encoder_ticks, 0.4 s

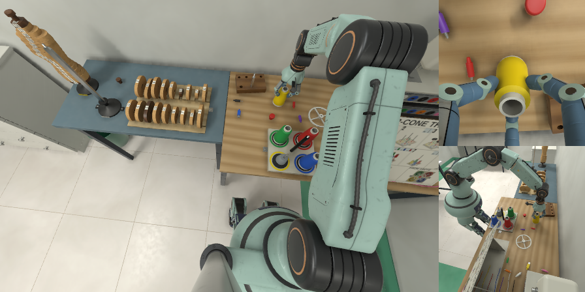R joints 3 50 71 1 51 -60, 600 -35 83, -1 0 -100, 56 83 0, 40, tips 0 -27 147, 25 14 147, -24 14 146. Torso joints 267. Base. Camera 29 216 740, 36 4 -93, 11 -99 0
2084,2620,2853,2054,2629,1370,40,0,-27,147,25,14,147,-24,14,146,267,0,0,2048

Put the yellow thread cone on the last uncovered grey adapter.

2085,2533,2938,2055,2630,1369,25,0,-19,144,14,8,143,-15,8,143,267,0,0,2048
